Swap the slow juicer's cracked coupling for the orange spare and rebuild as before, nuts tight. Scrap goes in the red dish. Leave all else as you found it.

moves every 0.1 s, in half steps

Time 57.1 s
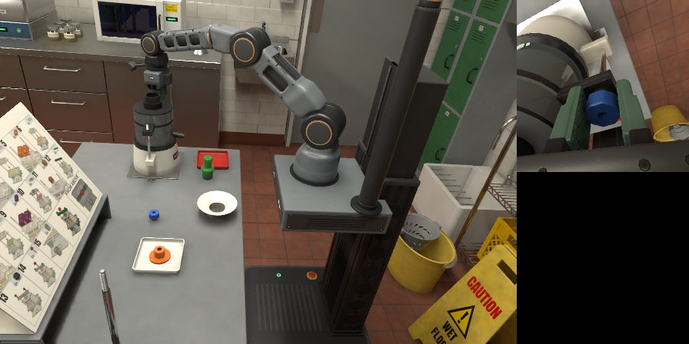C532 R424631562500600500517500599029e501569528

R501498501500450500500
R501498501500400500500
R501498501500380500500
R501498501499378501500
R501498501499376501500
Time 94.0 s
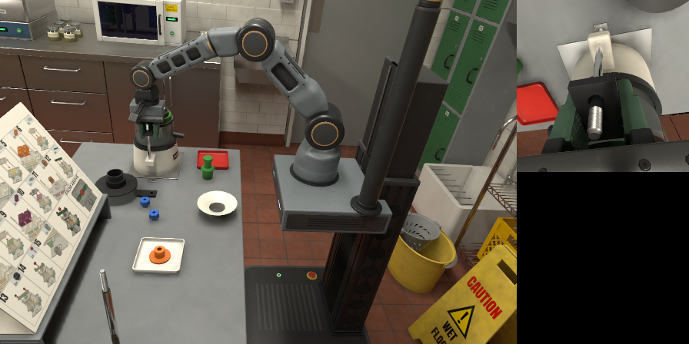C532 R427642516500600500400500493030e505559508

R500488500
R500478500
R499468501
R500464500
R500458500506500500500
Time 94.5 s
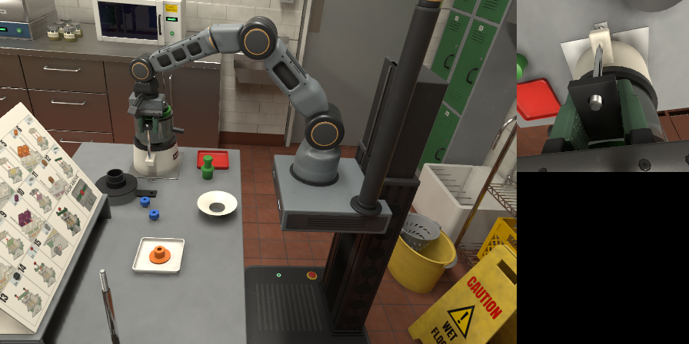C532 R427636515500600499400500493030e506558508

R500458500
R503456500
R509454498
R529456490
R549462476
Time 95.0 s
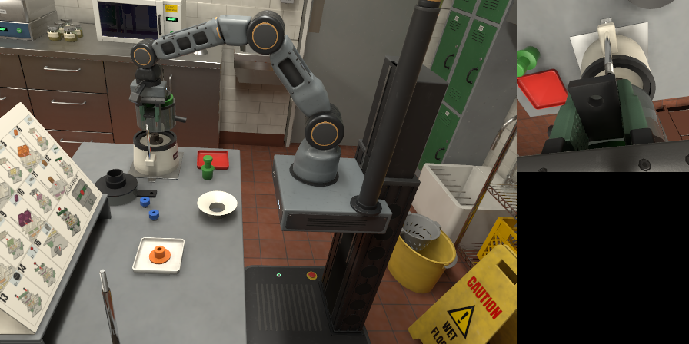C532 R431625514500600500400500493030e511554507

R565482464
R571504453
R569524445
R562534440
R553542440
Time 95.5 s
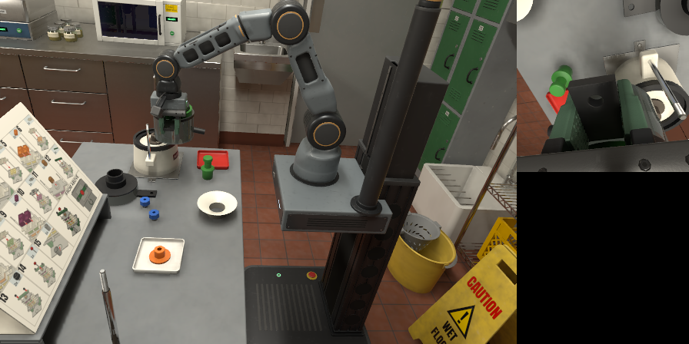C532 R446629502500600500400500493030e524545503

R546550438
R536554439
R531560442
R523568446
R518572451
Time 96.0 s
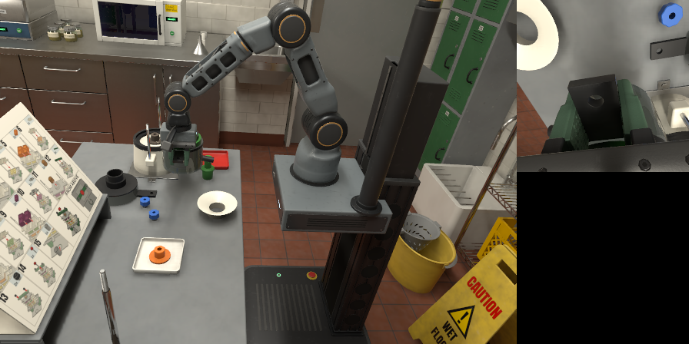C532 R456647484500600499400500493030e523546497

R513578461
R507578472
R505570485
R500554494
R500536500
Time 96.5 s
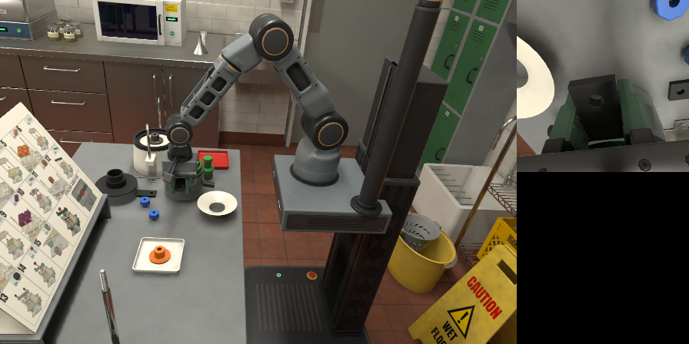C532 R457666478500600499400500492030e513553492

R501518501
R501506501
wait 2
R500500500500500500512
R500500500500500500516
hold
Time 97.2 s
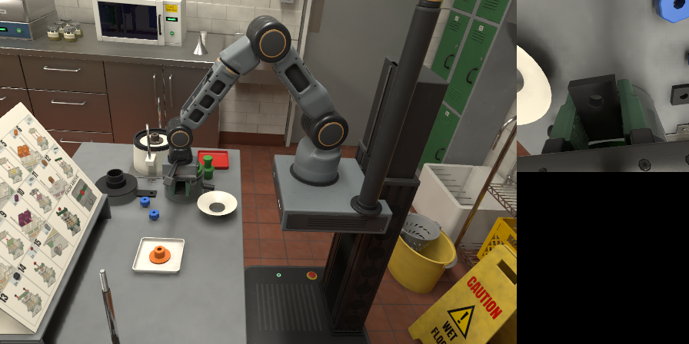C532 R457667478500600499400500493030e511554492

hold
R501498501
R501496501
R499484501
R499470501
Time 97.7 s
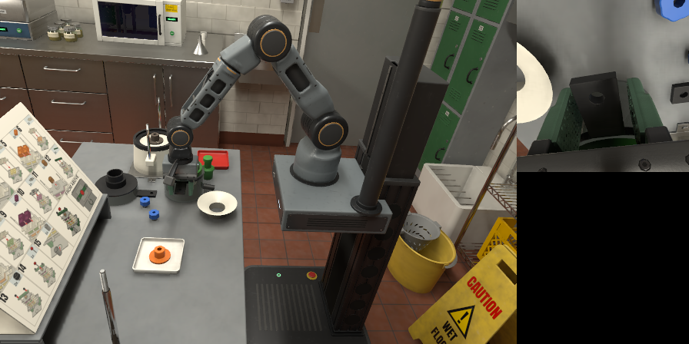C532 R457666479500600500400500493046e512553492

R500452500
R500438503501498499500
R498424513501488499500
R496422528500480500500
R491428552499472501500
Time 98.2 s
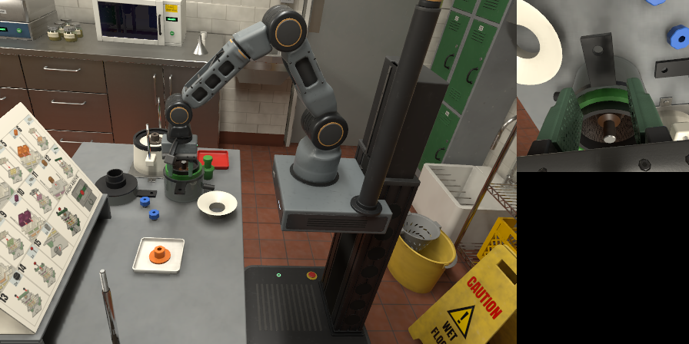C532 R457649482500600500401500485046e522547495

R486444570500466500500
R477462584500464500500
R470476588500464500500
R464486591500464500500
R458494587501462499500
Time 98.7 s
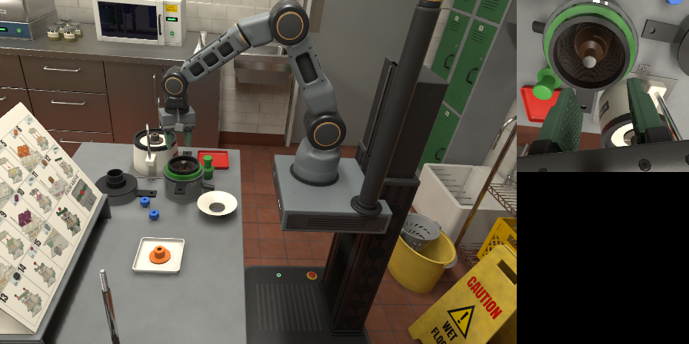C532 R452640501500600499409499458046e523546503

R454500586501464499500
R449504583501464501500
R444506581501464501500
R442510576501464501500
R435512571500466500500
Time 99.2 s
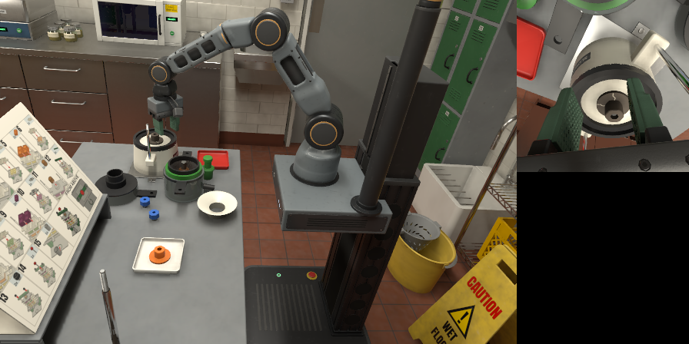C532 R437640525500600500431500428046e512553512

R437512564500472500500
R450510546501484501500
R465506527501492501500
R483502511
hold
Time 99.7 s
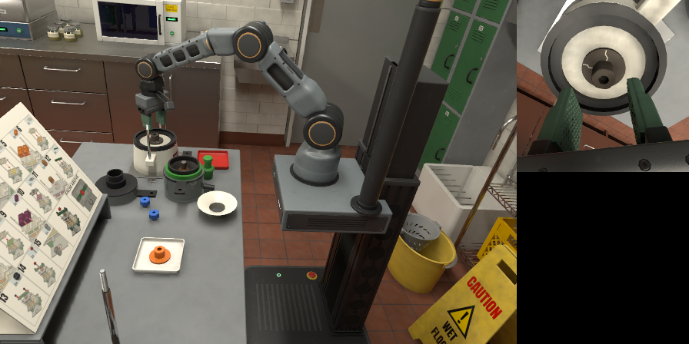C532 R426642536500600500442501419046e502563517

hold
hold
hold
hold
R500514500
R500530500
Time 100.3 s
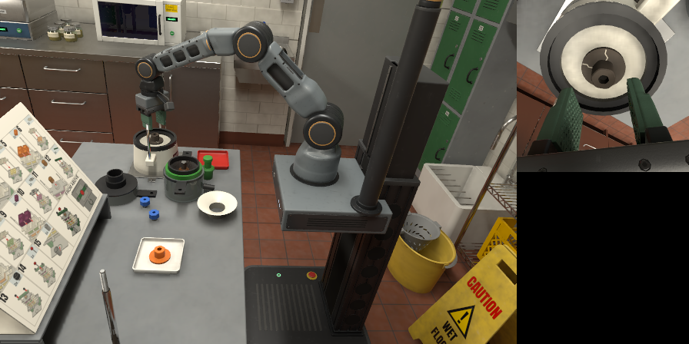C532 R426642536500600501442500419046e502563517

R500546500
R500550500499500501500
R500542500
R500528500
R500514500
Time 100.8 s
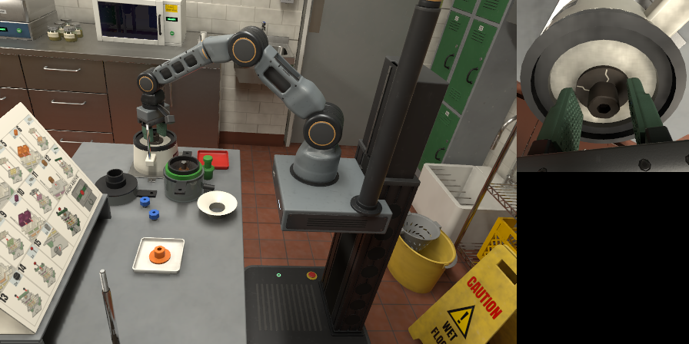C532 R425653536500600500442500419046e499567518

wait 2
R500500500500500500460
R500500500500500500460
R500500500500500500460
hold
R500500500500500500460
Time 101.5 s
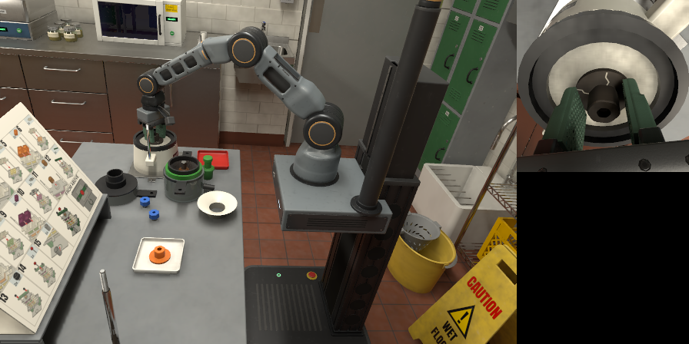C532 R426655536499600500442500419034e499567518

R500500500500500500466
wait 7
R500502500
hold
hold
R500488500
R500472500
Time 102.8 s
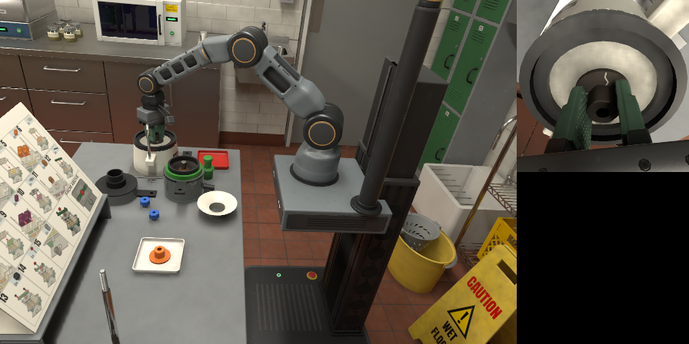C532 R425653536500600500442500419027e499567518

R501460501
R510458505
R536460510
R567462517
R591476522
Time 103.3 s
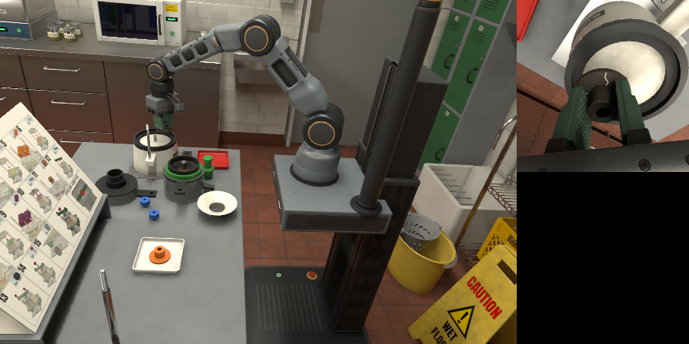C532 R433644538499600500442499419027e507558517

R602496525
R605520525
R602540525
R594556525
R587566523
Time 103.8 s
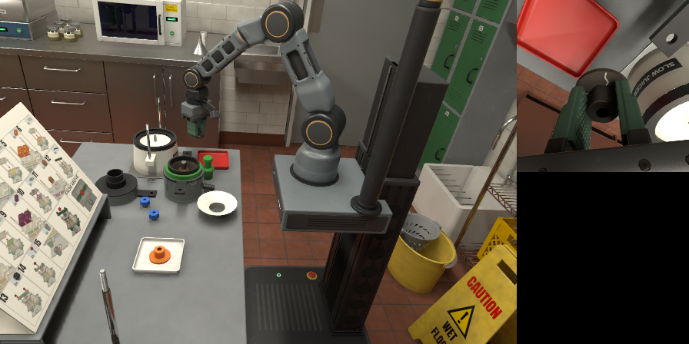C532 R462652545499600500442499419027e521548519

R578574520
R569574515
R549560512
R531540507
R514520503
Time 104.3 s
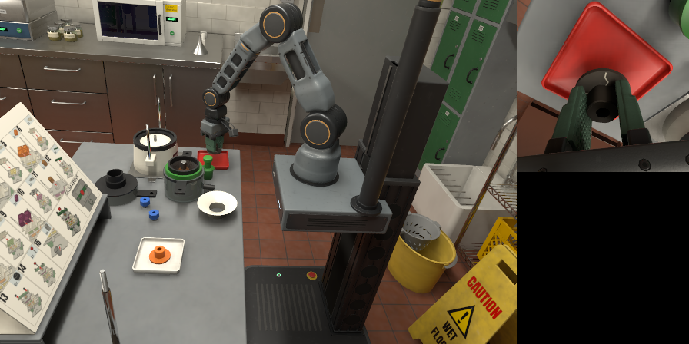C532 R475667548500600499442499419027e521550524

hold
hold
hold
R493514501
R486528502
R486540502
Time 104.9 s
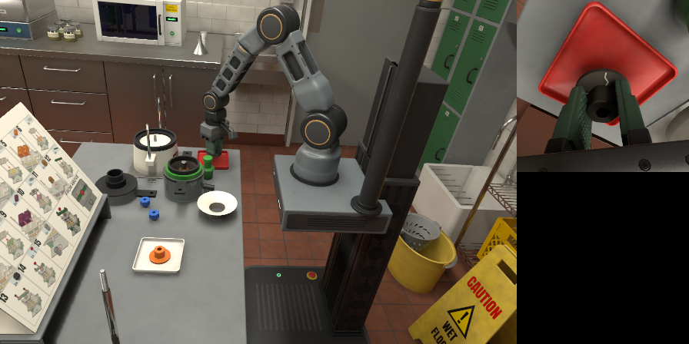C532 R475670548500600500442499419027e518552525

R493542501
R497534500
R497522500
R500510500
hold
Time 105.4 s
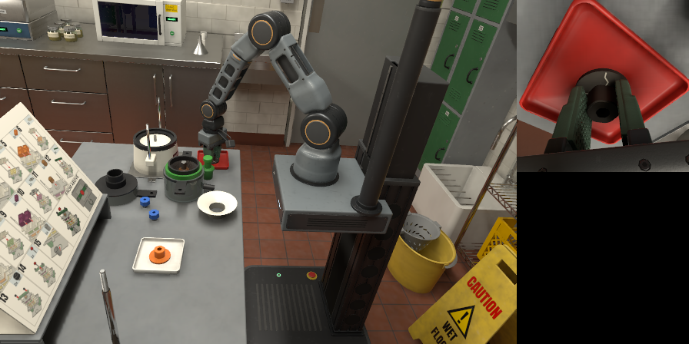C532 R473678549500600500442500419027e513556528

hold
R501502499500500500514
R501502499500500500518
hold
hold
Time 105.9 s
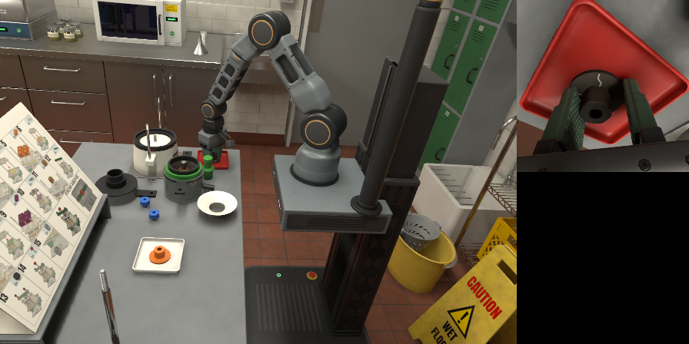C532 R473678549500600500442500419040e513556527

hold
R500498500
R500484500
R500468500
R502454496
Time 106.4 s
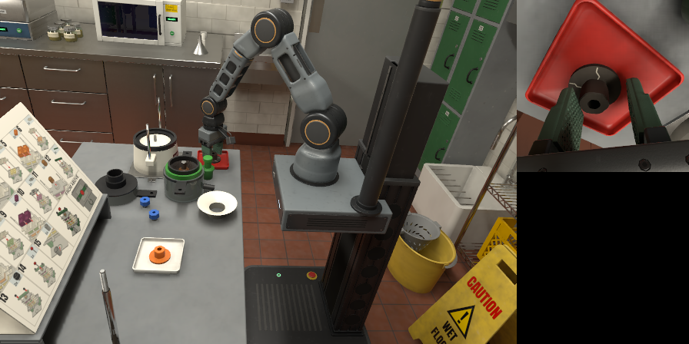C532 R473673549500600500442500419045e515555526

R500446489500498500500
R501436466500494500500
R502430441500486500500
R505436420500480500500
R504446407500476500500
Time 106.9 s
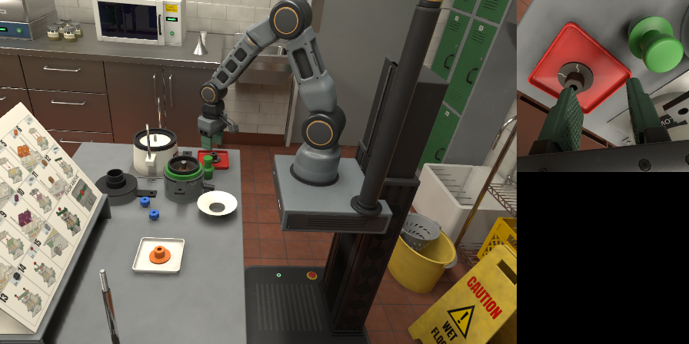C532 R474657535499600500451500413045e526545516

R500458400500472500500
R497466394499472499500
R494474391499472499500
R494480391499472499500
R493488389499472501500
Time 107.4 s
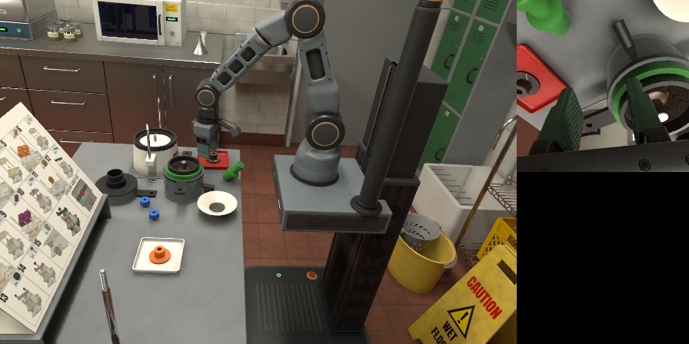C532 R473649506500600501475501403045e534541505

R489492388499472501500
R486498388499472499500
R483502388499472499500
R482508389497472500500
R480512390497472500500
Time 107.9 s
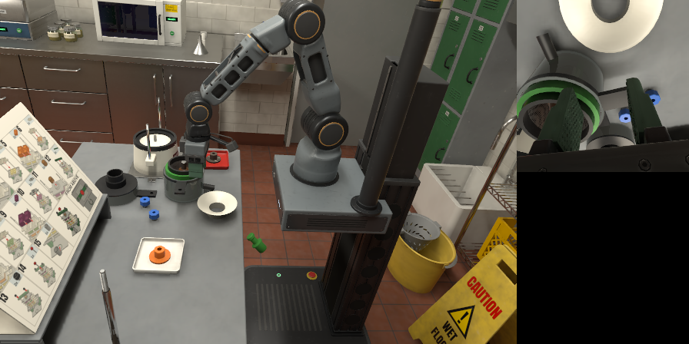C532 R469649477500600500500500400045e531542496

R478518390500472500500
R478522390500472500500
R475526393497472500500
R473530394497470500500
R470534394500472500500
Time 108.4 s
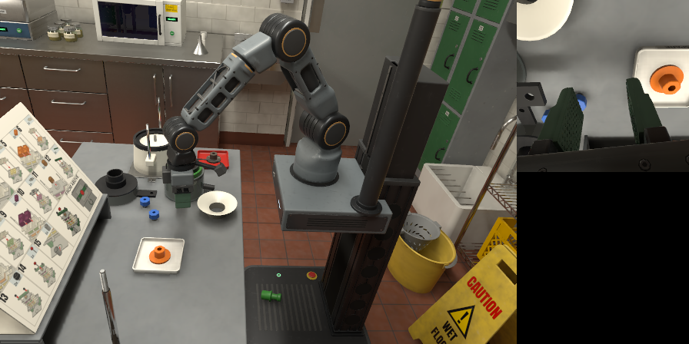C532 R462655449500600500526500404045e521550482

R470538397500474500500
R469542401497478500500
R468542410497482500500
R474536431
R483526455499496501500
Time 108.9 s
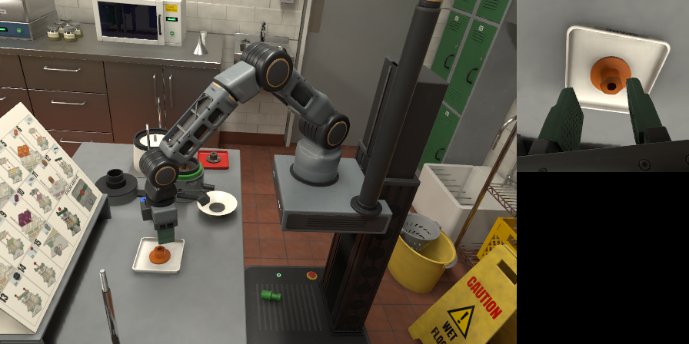C532 R455664427500600500540500409045e511564468

R491514481
hold
hold
R500500500
R500502500
R496514498
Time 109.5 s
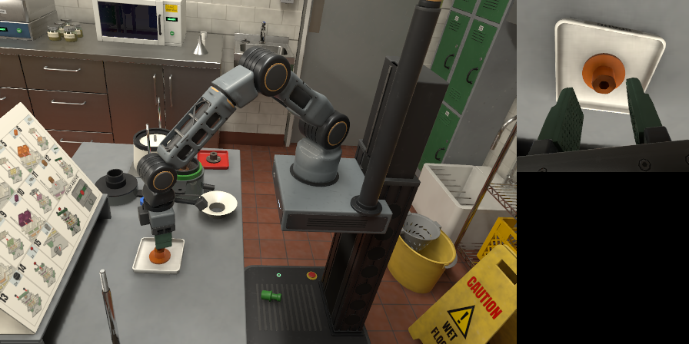C532 R455665425500600500541500409045e510567466

R492528497
R492544497
R493550498
R497544500
R497528500
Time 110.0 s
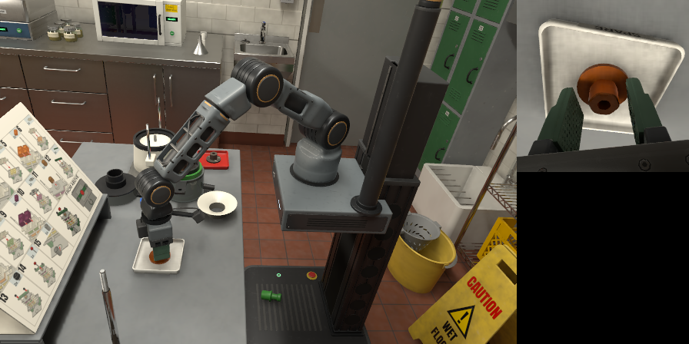C532 R453676425500600500541500409045e506573464

R500514500
R500504500
hold
R500498500500500500460
R500500500500500500460
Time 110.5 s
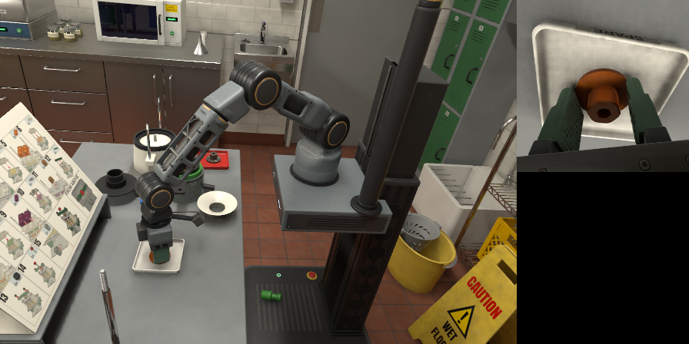C532 R453677425500600500541500409045e506574463

R500500500500500500460
R500500500500500500460
hold
hold
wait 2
R500486500
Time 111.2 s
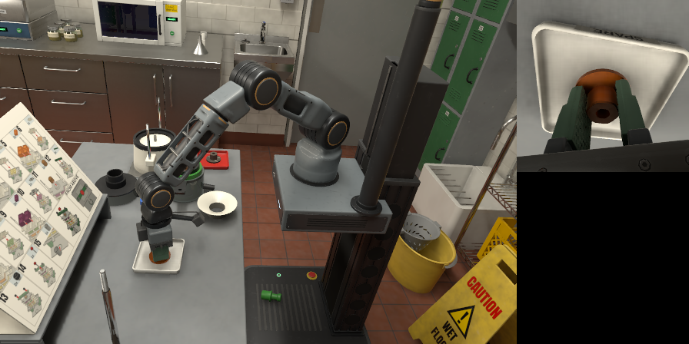C532 R453678425500600500541500409027e506574463

R500472500
R503464506
R504464516
R508458539500506500500
R515452560500512500500
